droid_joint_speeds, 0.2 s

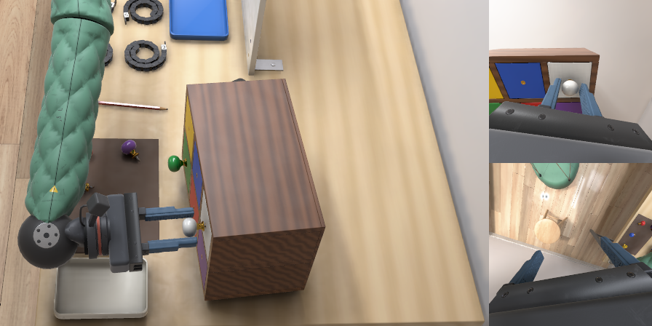R joints 107 27 -85 122 -70 93 -84, 541 47 399, 0 0 -100, 0 100 0, 110. L joints 85 39 -109 80 5 -102 -80, 986 466 166, 48 88 0, 85 -46 -24, 36. Torso joints 675. Camera 1497 42 1222, -42 43 -80, 61 79 10

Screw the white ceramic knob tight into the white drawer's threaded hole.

[-0.02, 0.00, -0.02, 0.02, -0.03, -0.02, 0.01, 0.00, -0.36, 0.06, 0.55, -0.02, -0.37, 0.02, 1.95, 0.67, 0.023]
